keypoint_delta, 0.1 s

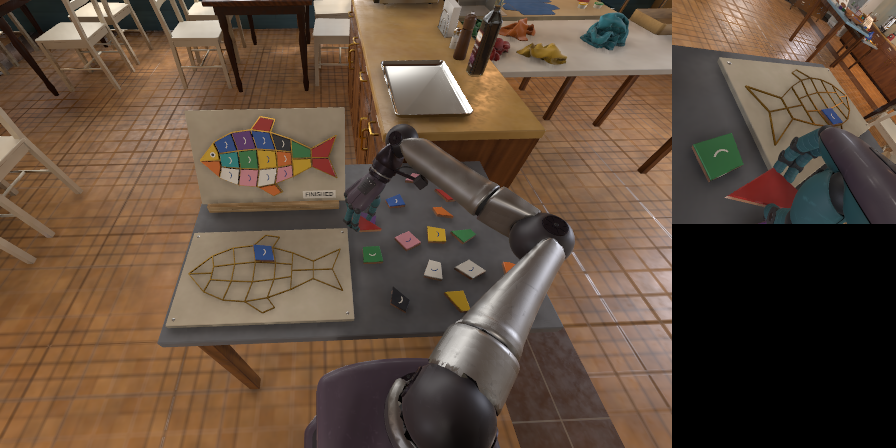R 71 641 511, -1 100 1, -80 0 -60, 30, tips 15 23 124, 24 69 126, 6 66 125, -11 42 56, -22 42 51. Base. Head -3 52. Camera 707, 0 79 62, 100 0 0

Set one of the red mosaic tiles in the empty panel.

R472501465480499500524499499t502513497i499491498m500495498r500500500l501499500 B500500500 E499500
